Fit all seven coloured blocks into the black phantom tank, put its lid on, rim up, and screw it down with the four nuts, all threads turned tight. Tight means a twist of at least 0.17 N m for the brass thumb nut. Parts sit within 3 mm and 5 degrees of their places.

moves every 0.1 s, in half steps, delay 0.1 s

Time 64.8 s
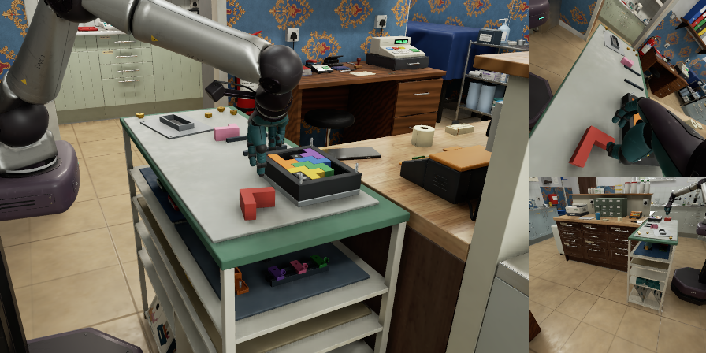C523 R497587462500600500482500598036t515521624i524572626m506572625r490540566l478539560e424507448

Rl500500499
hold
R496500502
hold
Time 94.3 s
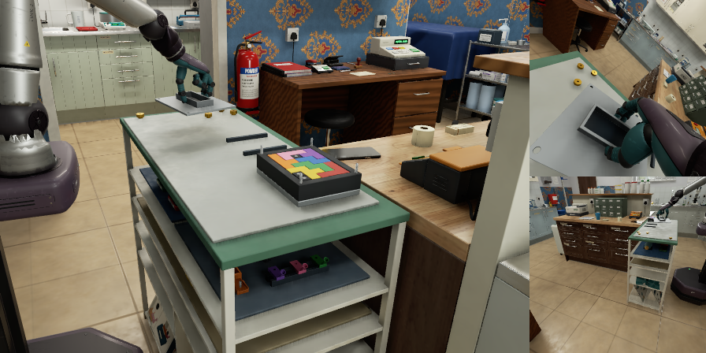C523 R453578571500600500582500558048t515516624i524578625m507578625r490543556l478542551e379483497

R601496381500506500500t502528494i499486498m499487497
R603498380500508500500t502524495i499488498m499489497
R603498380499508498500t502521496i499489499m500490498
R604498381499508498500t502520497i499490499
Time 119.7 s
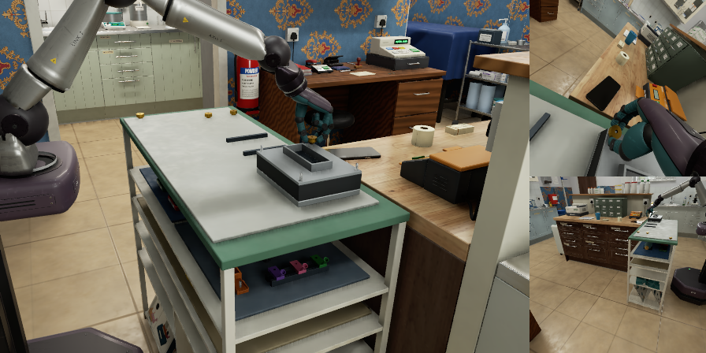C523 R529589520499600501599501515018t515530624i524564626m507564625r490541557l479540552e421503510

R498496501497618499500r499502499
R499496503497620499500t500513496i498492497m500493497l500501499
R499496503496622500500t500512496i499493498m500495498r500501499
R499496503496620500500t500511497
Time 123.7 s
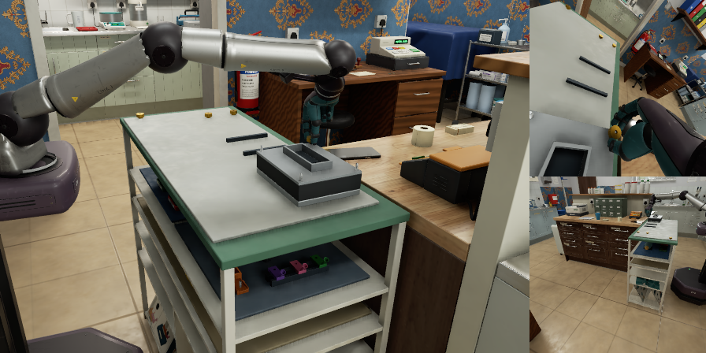C523 R530589520500600500490500599021t515529624i524565625m506564626r490540566l479539560e449529480

R497498499500572500500t504528488i498486495m499486493l501500497
R496498500499594498500t503527489r500500497
R496496500501610497500t503528489i498485495m500485494r500500497l501501497
R496496500501618497500t503531487i498484495m500484494e418408554
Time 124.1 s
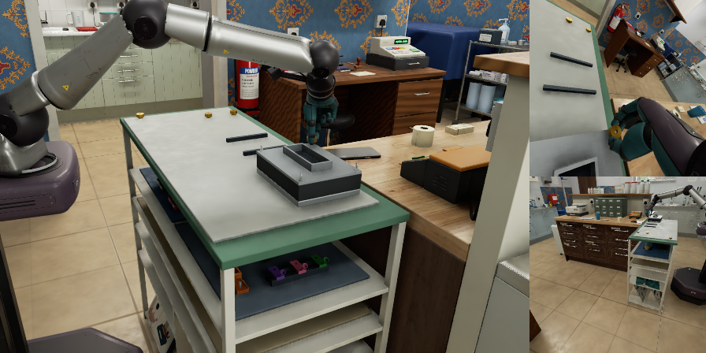C523 R530589520499600500534501594016t515532623i523563625m506562624r490540563l479539557e438512480

R496498500501620497500t504533485i498484494m499483493r500500497l500500498
R496498500499618498500t504529488i498486495m499486493r500501497l500500498
R496500500500616500500t504522492i498490497m499489495l500500498
R496500502500616500500t503515495i498493498m500492497r500501497l500501498
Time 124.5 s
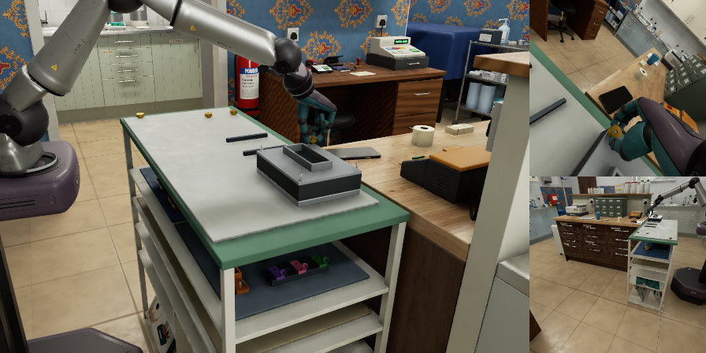C523 R529589520499600500588500548016t514532623i525563625m506562625r490540559l479540553e425502496

R498500501500614500500t503511497i498495499m500494498
R498498501497616499500t502510497r500501498l500501499
R499496503497618499500l500501499
R499496503496620500500t501513496i498492497m500493497r499501499
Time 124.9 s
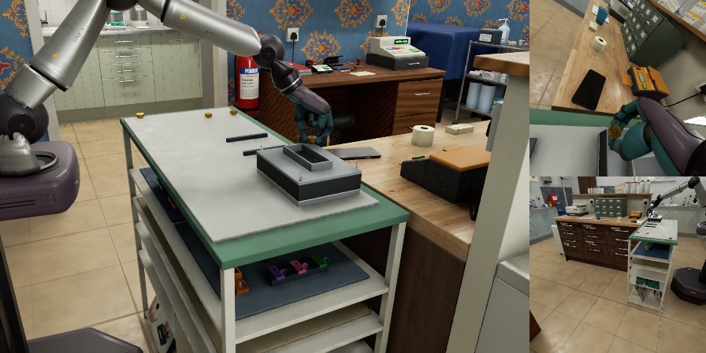C523 R529589520499600502598501480017t516531624i524564625m506563625r490541557l478541552e418509524

R500496504496620500500t501517495i498491497m500491497r499502499e519626608
R499496503496622500500t501520493i498490496m500490496
R499498503496620500500t502523492i499490497
R499498503497612499500t503522492m499490496
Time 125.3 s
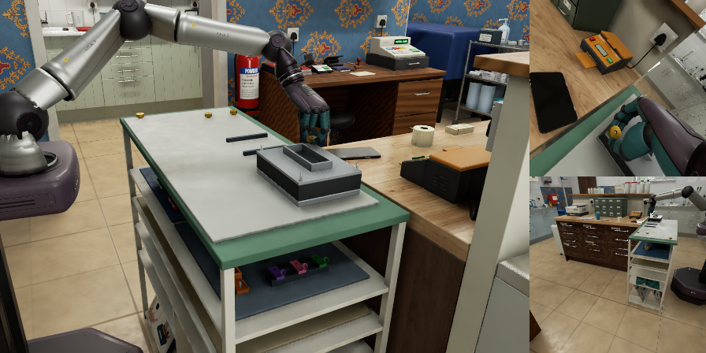C523 R530589520500600502560501420017t514530624i523563625m507562625r490543556l478542551e424530538

R499498503498598501500
R498498501498566501500t504520493i498492497m499490496
R497498499499530503500t504516495i498494498m500491496
R497498499499484503500t502507498i500497499m500496498
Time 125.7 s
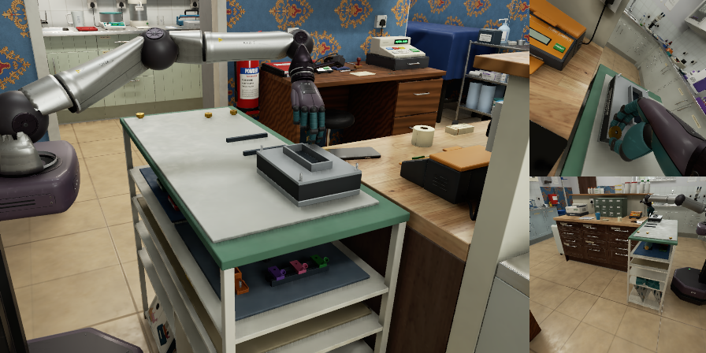C523 R530589520501600500510500401017t514531624i523562625m506563625r490543556l478542551e436541531

R497496499501444502500t500499500i501500500m500501500
R496496500500410500500t499498500i501503500m500503500
R496494500500390500500t499496500i500505500m500505500
R495496498497378499500t500495500i500506500m501507500r500498504l500500502
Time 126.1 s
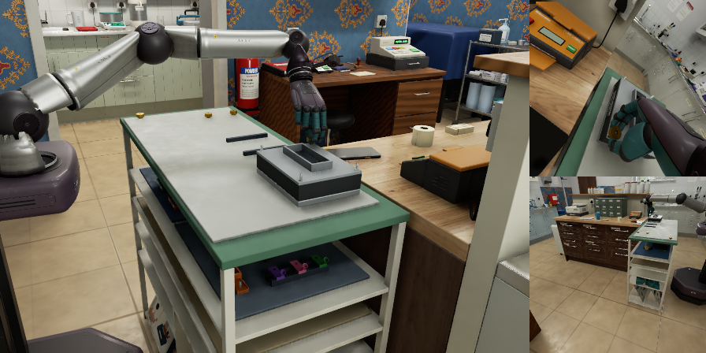C523 R530588520500600501544501410021t514528624i524564625m506565625r490543556l478542551e425529537

R496498497497374499500r500499503l500499503e444392460
R495502498499374498500i499502501m501502500r500498507l501497504
R496502497499376498500t501499501r500500504l501498505
R496500497501378497500t501500500r500500504l500500503
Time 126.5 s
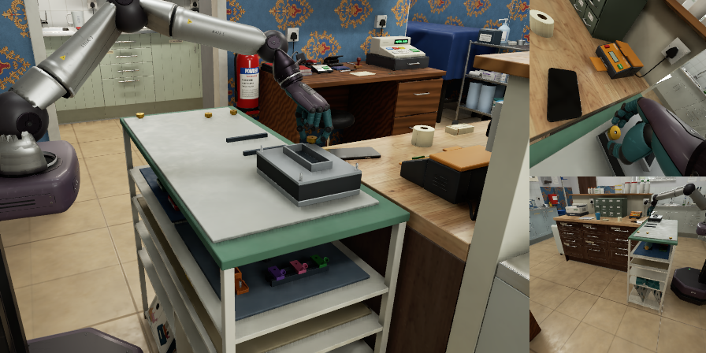C523 R529589520498600500593502464031t514524624i524569625m507571626r490541561l478539555e418510525

R499496498501378497500t501500500r500500502l500500503
R500492500501378497500r500500502
R500488500503376496500l501500502
R502488499504374498500r500500501e566528363
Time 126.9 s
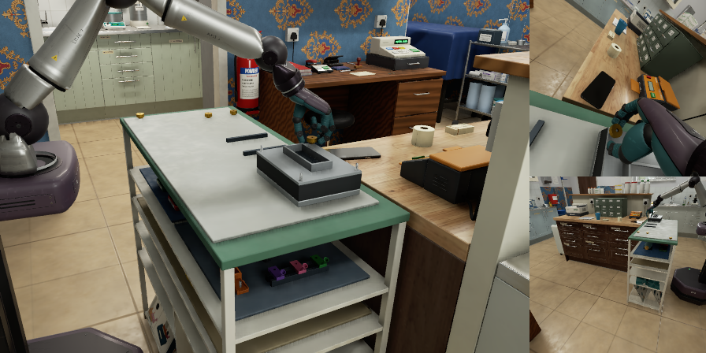C523 R529590520498600499593502536031t515524624i523569626m507570625r490541564l478539558e426502496

R502492499504374498500r500499501
R504494498504374498500
R501496497504374500500r500499501
R502498495504382500500
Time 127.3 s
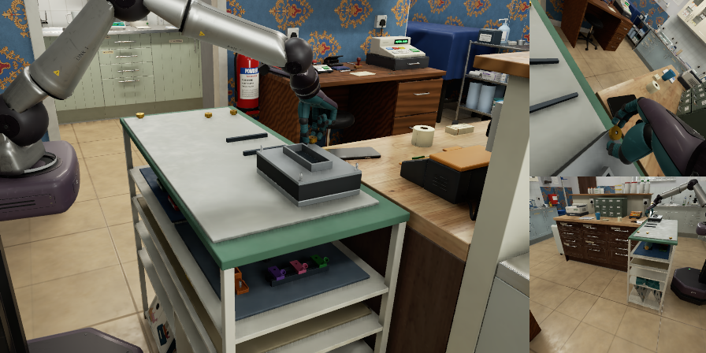C523 R530589520500600498544501590031t515524624i523569626m507570625r490541565l479539559e439513481

R500500496503394501500
R499502494501424502500
R495500496501458502500
hold
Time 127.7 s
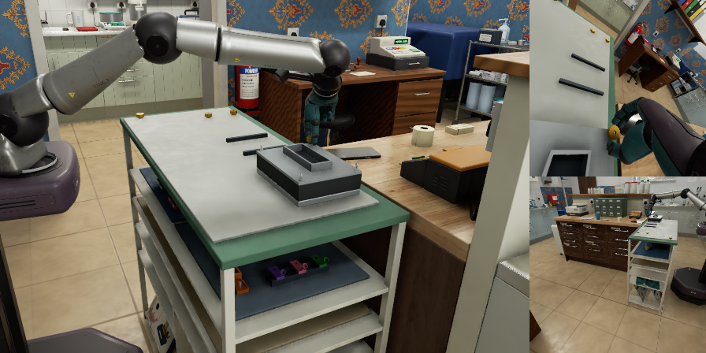C523 R530589520501600500488500599031t515524624i523569626m507570625r490540566l479539559e450531481

hold
R496500497
hold
hold
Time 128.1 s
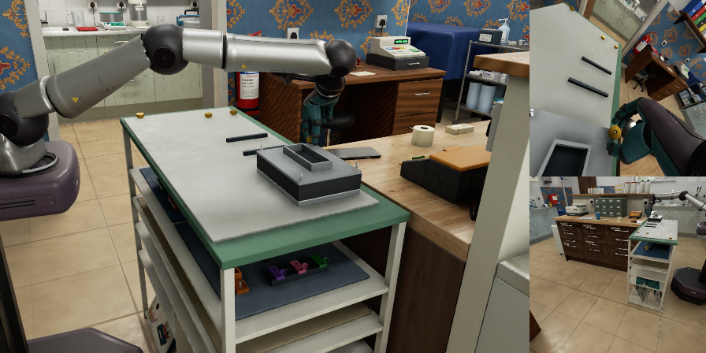C523 R530589520500600500484500599031t515524624i523569626m507570625r490540566l479539559e451532481

Rt500504500i500494500m500495500
R497498499500502500500
R497498499500504500500t500504500i500494500m500495500
R499498498500506500500t500504500i500498499m500496499
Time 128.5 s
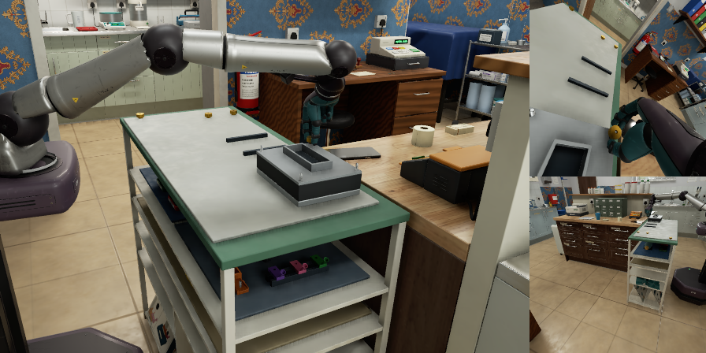C523 R530589520500600500485500599023t515528624i524565626m507565625r490540566l479539559e450532481

R499498498500514500500t500504500m500497500
R499498498500526500500t501511497i499492498m499494498r500500499l500500499
R497498499500550500500t502521493i498486496m499489496r500500497l500500497
R496498500500572500500t503524491i498484495m499487494
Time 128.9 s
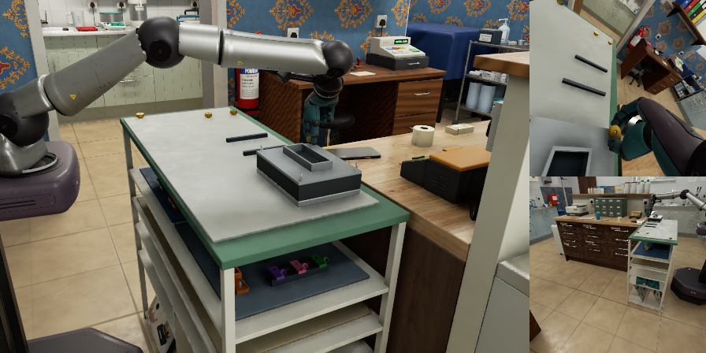C523 R530589520500600500500500600018t515531624i524563626m506563625r490540565l478540558e447525479

R496498500500594500500t503521492i498486495m500490495r500500497e428396510
R495498498500608500500i498486496m500490496r500500497l501501498
R495498498499618498500t504521493l501501498
R495498498499620498500r500500497l501501498
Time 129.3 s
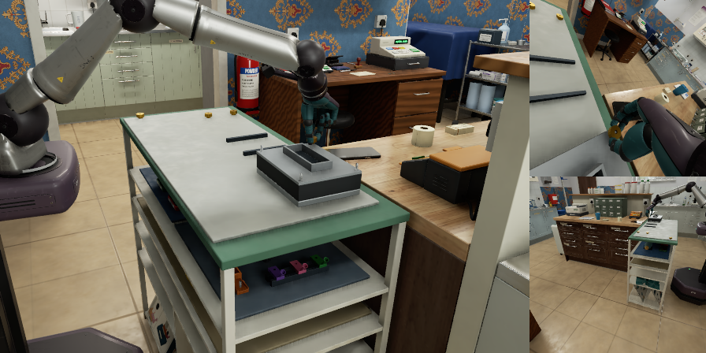C523 R530589520499600500558501582017t513531624i525562626m507562625r490540561l479540555e434508483

R496498500499618498500t505519494i497487496m499491496r500501497l500500498
R496500500499616498500t504513496i498490497m499493497l500500498
R496500500499616498500t504508498i498492497m500496498r500501497l500500498
R496500502499616498500t503505499i498493498m500497499l500501498e448534675
